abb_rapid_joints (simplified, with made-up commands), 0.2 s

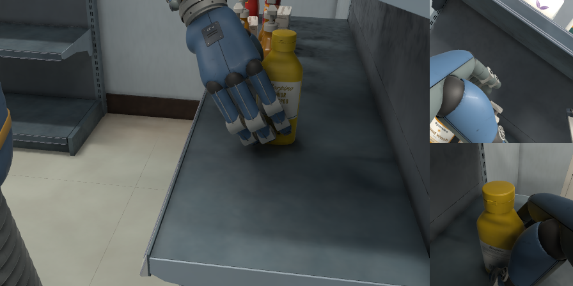R joints 105 -15 59 78 80 95 5, 704 98 997, 53 5 -85, 11 -99 1, 38, tips 26 42 198, 37 106 199, 7 105 199, -22 101 194. L joints 144 40 -30 143 -55 89 52, 539 394 1155, 69 -68 -25, -73 -64 -25, 154, tips 26 17 196, 37 -167 199, 7 -168 200, -22 -169 194. Torso joints 328. Camera 690 -714 1409, -10 86 -50, 99 13 3
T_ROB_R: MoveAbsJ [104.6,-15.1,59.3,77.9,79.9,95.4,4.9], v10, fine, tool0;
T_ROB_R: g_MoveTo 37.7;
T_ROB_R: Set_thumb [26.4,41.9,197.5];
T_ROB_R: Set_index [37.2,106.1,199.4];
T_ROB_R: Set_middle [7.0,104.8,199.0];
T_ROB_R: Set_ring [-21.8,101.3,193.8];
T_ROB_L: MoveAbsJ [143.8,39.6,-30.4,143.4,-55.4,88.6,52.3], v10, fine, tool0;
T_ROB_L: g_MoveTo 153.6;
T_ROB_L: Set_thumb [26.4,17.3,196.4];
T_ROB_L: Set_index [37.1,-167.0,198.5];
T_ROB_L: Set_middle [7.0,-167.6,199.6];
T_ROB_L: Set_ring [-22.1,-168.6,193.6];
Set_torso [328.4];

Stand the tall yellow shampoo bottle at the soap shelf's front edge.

T_ROB_R: MoveAbsJ [105.0,-14.9,59.5,78.2,80.0,95.6,4.9], v10, fine, tool0;
T_ROB_R: g_MoveTo 21.9;
T_ROB_R: Set_thumb [27.3,59.5,193.7];
T_ROB_R: Set_index [36.2,95.2,196.7];
T_ROB_R: Set_middle [7.1,98.0,197.1];
T_ROB_R: Set_ring [-21.7,100.2,193.8];
